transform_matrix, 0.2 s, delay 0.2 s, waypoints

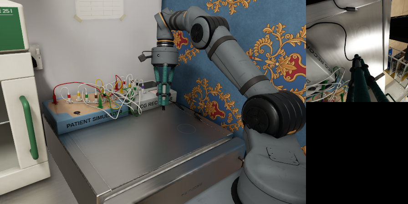R 557 -139 89, -27 18 -95, -89 -41 18, 13. Camera -55 392 451, 72 -56 -41, -60 -80 5
matrix: 0.358 -0.894 -0.271 0.557 -0.894 -0.411 0.178 -0.139 -0.270 0.178 -0.946 0.089; gripper: 0.013

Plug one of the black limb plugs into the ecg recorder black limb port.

matrix: 0.383 -0.923 -0.038 0.607 -0.923 -0.384 0.007 -0.125 -0.021 0.032 -0.999 0.142; gripper: 0.000
